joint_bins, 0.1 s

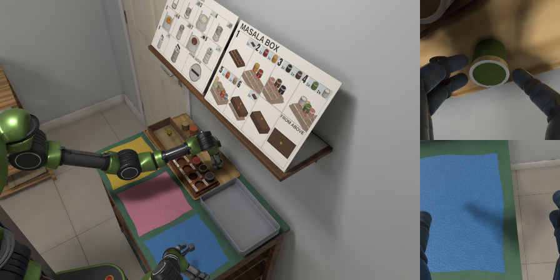R joints 7 18 116 57 -113 82, 598 -162 133, 53 21 -82, 37 -93 0, 126, tips 0 -75 146, 12 74 147, -12 74 147. L joints 7 50 50 -35 -75 -100, 808 360 50, 27 -5 -96, 18 98 0, 47, tips 0 33 145, 12 -31 146, -12 -31 146. Torso joints 509. Base. Camera 554 -700 1343, 14 68 -72, 98 -20 0

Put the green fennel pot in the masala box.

128 128 128 128 128 128 255 128 128 128 128 128 128 128 128 128 128 129 127 128 128 128 95 128 128 128 128 128 128 128 128 128 128 128 128 128
